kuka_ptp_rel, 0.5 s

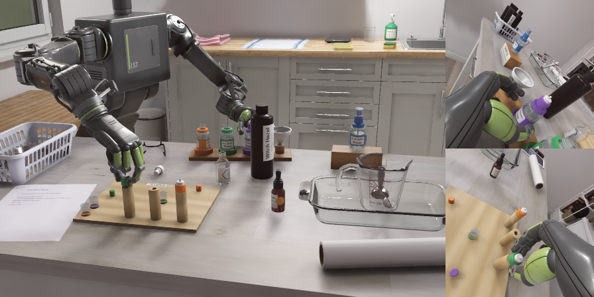R joints 89 64 -89 47 107 -58 -32, 571 -577 101, -1 0 -100, 99 15 -1, 18, tips 15 29 125, 24 61 126, 6 63 126, -10 40 66, -22 39 60. L joints 41 22 -65 97 -17 -39 146, 573 -66 65, 41 -88 -25, -91 -42 -1, 51, tips 15 -14 125, 24 -80 126, 6 -80 126, -10 -41 61, -21 -39 56. Torso joints 421. Base. Camera 1337 -1301 512, -55 77 -32, 82 57 -3

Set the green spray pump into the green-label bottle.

R: PTP_REL {A1 11.32, A2 -1.41, A3 0.07, A4 0.03, A5 -4.45, A6 -10.65, A7 2.95}
R: GRIP(0.0)
R: SET_thumb({thumb_x 0.9, thumb_y 10.7, thumb_z -2.7})
R: SET_index({index_x -1.5, index_y -5.3, index_z -1.7})
R: SET_middle({middle_x -0.5, middle_y -5.9, middle_z -3.2})
R: SET_ring({ring_x 0.1, ring_y 0.1, ring_z -4.6})
R: SET_little({little_x 1.3, little_y 0.9, little_z -4.3})
L: PTP_REL {A1 -4.89, A2 1.76, A3 -1.86, A4 11.43, A5 -3.83, A6 -8.39, A7 -0.07}
L: GRIP(50.8)
L: SET_index({index_x 0.1, index_y 1.0, index_z 0.2})
L: SET_ring({ring_x 0.1, ring_y -0.3, ring_z 2.7})
L: SET_little({little_x -0.1, little_y 0.2, little_z 2.7})
